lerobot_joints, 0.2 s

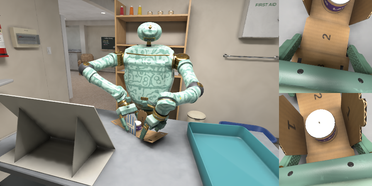R joints 91 25 -112 103 -146 37 -143, 503 30 16, 35 57 -74, 85 -52 0, 92. L joints 71 22 -58 62 119 -115 -50, 565 134 30, -21 -35 -91, -86 51 0, 97. Torso joints 284. Base. Camera 1225 258 441, -92 -26 -29, -28 96 3
{"right_j1.pos": 90.7, "right_j2.pos": 24.7, "right_j3.pos": -111.7, "right_j4.pos": 103.3, "right_j5.pos": -146.2, "right_j6.pos": 37.1, "right_j7.pos": -142.9, "right_grip.pos": 83, "left_j1.pos": 71.3, "left_j2.pos": 22.1, "left_j3.pos": -58.1, "left_j4.pos": 62.3, "left_j5.pos": 119.5, "left_j6.pos": -114.7, "left_j7.pos": -49.7, "left_grip.pos": 88, "t1.pos": 284.0, "forward.pos": 0.0, "left.pos": 0.0, "turn_left.pos": 0.0}

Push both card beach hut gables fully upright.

{"right_j1.pos": 90.5, "right_j2.pos": 24.4, "right_j3.pos": -111.9, "right_j4.pos": 102.8, "right_j5.pos": -146.0, "right_j6.pos": 36.9, "right_j7.pos": -143.1, "right_grip.pos": 82, "left_j1.pos": 72.5, "left_j2.pos": 22.5, "left_j3.pos": -59.2, "left_j4.pos": 65.6, "left_j5.pos": 120.1, "left_j6.pos": -115.7, "left_j7.pos": -46.2, "left_grip.pos": 86, "t1.pos": 283.7, "forward.pos": 0.0, "left.pos": 0.1, "turn_left.pos": 0.0}
